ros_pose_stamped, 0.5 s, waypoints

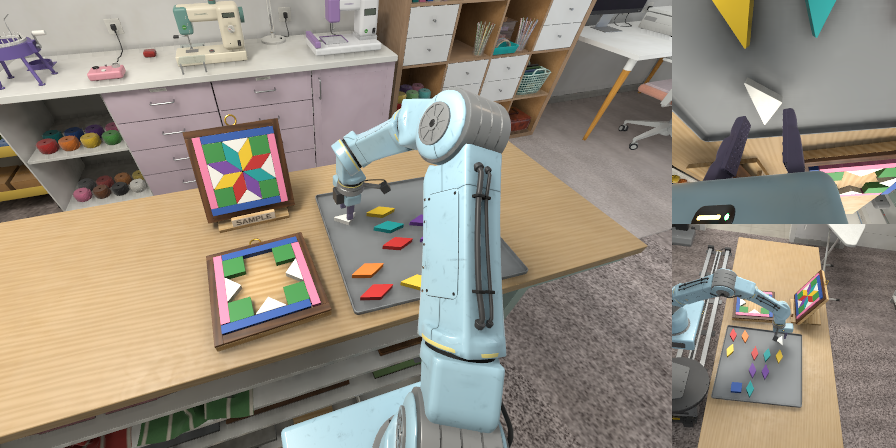R 616 -60 910, 0 0 -100, -100 -6 0, 40. Base. Head -17 45. Camera 18 161 1507, 68 -21 -71, -29 -96 0
pose: {position: {x: 0.6155, y: -0.0602, z: 0.9101}, orientation: {x: -0.727, y: 0.687, z: 0.000, w: 0.002}}
gripper: {position: 0.0398}
base: {forward: 0.0000, left: 0.0000, turn_left: 0.000}
head: {pan: -0.297, tilt: 0.784}

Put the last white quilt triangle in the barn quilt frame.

pose: {position: {x: 0.6156, y: -0.0620, z: 0.8874}, orientation: {x: -0.727, y: 0.687, z: -0.002, w: -0.002}}
base: {forward: 0.0000, left: 0.0001, turn_left: 0.000}
